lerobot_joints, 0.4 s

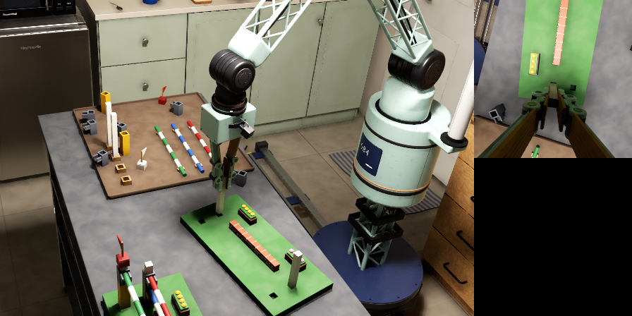R joints -14 39 96 0 45 -87, 815 201 142, 0 0 -100, 98 21 0, 15. Torso joints 155. Base. Camera 1380 1344 1122, -38 -72 -58, -91 41 9
{"j1.pos": -14.4, "j2.pos": 39.1, "j3.pos": 95.6, "j4.pos": -0.3, "j5.pos": 45.4, "j6.pos": -87.2, "grip.pos": 8, "t1.pos": 155.0, "forward.pos": 0.0, "left.pos": 0.0, "turn_left.pos": 0.0}

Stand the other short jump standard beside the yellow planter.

{"j1.pos": -14.5, "j2.pos": 39.7, "j3.pos": 95.9, "j4.pos": -0.4, "j5.pos": 44.5, "j6.pos": -87.1, "grip.pos": 4, "t1.pos": 155.0, "forward.pos": 0.0, "left.pos": 0.0, "turn_left.pos": 0.0}
